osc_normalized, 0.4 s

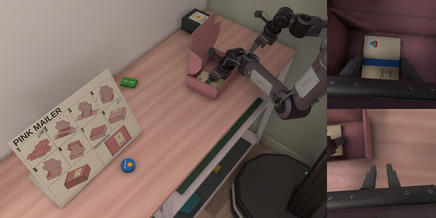R 407 -156 131, 40 0 -92, 0 -100 0, 22. L 520 25 20, 47 -1 -88, -2 -100 0, 82. Base. Camera 108 1020 1076, 36 -53 -77, -83 -56 0

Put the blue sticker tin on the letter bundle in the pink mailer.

[0.000, 0.000, 0.000, 0.000, 0.000, 0.000, 0.60, -0.002, -0.001, 0.063, 0.000, 0.000, 0.000, -0.65, 0.000, 0.000, 0.000]
